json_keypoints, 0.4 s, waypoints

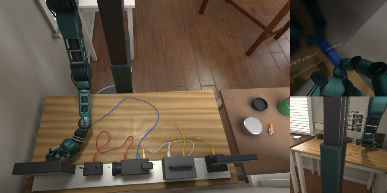R 251 537 49, 89 42 -19, 45 -88 14, 14, tips 0 29 104, 11 6 150, -5 3 148. Base. Camera -187 680 967, -6 -46 -89, -100 7 3
{"arm": {"points": [144.5, 486.8, 72.1, 243.0, 552.7, 46.5, 258.5, 522.3, 51.3], "thumb": [0.0, 28.7, 103.5], "index": [10.5, 6.1, 149.8], "middle": [-5.0, 2.9, 148.1]}, "base": [0.0, 0.0, 0.000]}

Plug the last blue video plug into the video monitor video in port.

{"arm": {"points": [144.2, 485.9, 71.9, 240.3, 556.7, 45.7, 260.8, 516.5, 52.0], "thumb": [0.0, 28.7, 102.5], "index": [17.5, 10.1, 148.8], "middle": [-13.4, 7.1, 148.0]}}
